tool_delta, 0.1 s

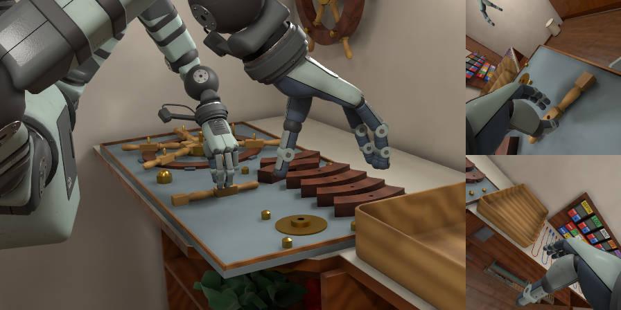R 85 198 658, 0 100 1, 98 0 20, 81, tips 13 -10 103, 18 89 104, 3 90 105, -11 90 102. L -52 393 1230, 0 100 0, -39 0 92, 27, tips 12 -19 104, 20 -59 105, 5 -59 105, -8 -33 56. Base. Camera 438, -2 27 96, 100 7 0

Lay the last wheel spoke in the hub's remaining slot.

L500500510500500500501t500500500i500500500m500500500r500500499 B500500500
